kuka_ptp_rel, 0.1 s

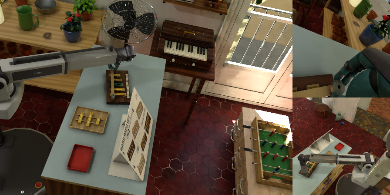R joints -24 85 281 33 -100 -115, 658 354 75, 1 1 -100, -76 65 0, 20, tips 14 30 122, 24 64 123, 6 65 123, -8 28 65, -17 31 57. Torso joints 692. Base. Camera 588 -1172 1584, 14 64 -75, 99 -5 14

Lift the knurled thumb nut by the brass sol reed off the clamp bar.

PTP_REL {A1 -0.16, A2 0.00, A3 2.2, A4 -0.37, A5 -0.79, A6 -1.50}
GRIP(5.1)
